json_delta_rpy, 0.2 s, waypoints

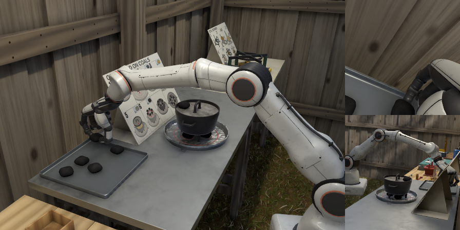R 805 -317 44, 1 0 -100, 85 -53 1, 23, tips 24 36 155, 24 97 156, 9 63 89, -14 60 80, -31 59 73. Base. Camera 428 708 638, 8 -90 -42, -99 -10 2

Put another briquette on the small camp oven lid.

{"arm": {"position": {"x": -0.5, "y": 0.2, "z": 0.6}, "rotation": {"roll": 0.1, "pitch": 0.2, "yaw": 0.0}, "grip": 0.06, "thumb": {"thumb_x": 0.2, "thumb_y": 4.3, "thumb_z": -1.1}, "index": {"index_x": -0.2, "index_y": -3.2, "index_z": -1.0}, "middle": {"middle_x": 0.0, "middle_y": -0.1, "middle_z": 0.0}, "ring": {"ring_x": -0.3, "ring_y": 0.3, "ring_z": -0.3}, "little": {"little_x": 0.6, "little_y": -0.1, "little_z": -0.1}}, "base": {"forward": 0.0, "left": -0.1, "turn_left": 0.0}}
